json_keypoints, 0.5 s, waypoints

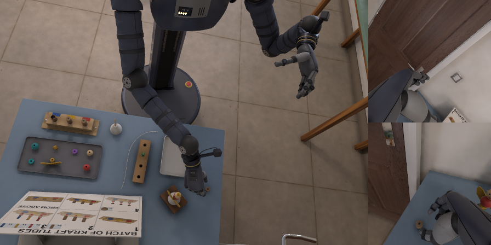R 698 29 55, 13 47 -87, 97 -26 0, 19, tips 15 23 124, 15 71 125, 7 44 74, -10 40 66, -22 39 60. L 456 249 470, 48 -87 -12, -87 -49 5, 96, tips 15 12 123, 21 -106 124, 4 -106 125, -13 -107 122, -28 -104 102. Camera 849 -274 1194, -35 21 -92, 14 98 17
{"right": {"points": [682.6, -27.0, 159.5, 679.2, 34.2, 54.5, 717.0, 24.0, 54.7], "thumb": [15.4, 23.0, 124.4], "index": [15.1, 70.7, 125.5], "middle": [6.6, 43.6, 74.2], "ring": [-9.6, 40.5, 65.8], "little": [-21.7, 38.8, 60.0]}, "left": {"points": [398.4, 353.6, 484.8, 405.1, 221.0, 472.6, 506.3, 277.3, 467.1], "thumb": [15.0, 12.0, 123.1], "index": [21.1, -105.6, 124.2], "middle": [4.0, -106.2, 125.3], "ring": [-12.6, -106.9, 121.5], "little": [-28.1, -104.4, 102.2]}}

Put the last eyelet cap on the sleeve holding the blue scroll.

{"right": {"points": [683.4, -27.2, 154.1, 680.0, 34.1, 49.1, 718.0, 23.9, 49.3], "thumb": [15.3, 23.1, 124.4], "index": [15.0, 70.3, 125.4], "middle": [6.6, 43.7, 74.4], "ring": [-9.6, 40.6, 65.8], "little": [-21.6, 38.7, 60.0]}, "left": {"points": [398.8, 353.1, 479.9, 405.5, 220.5, 467.7, 506.7, 276.9, 462.1]}}
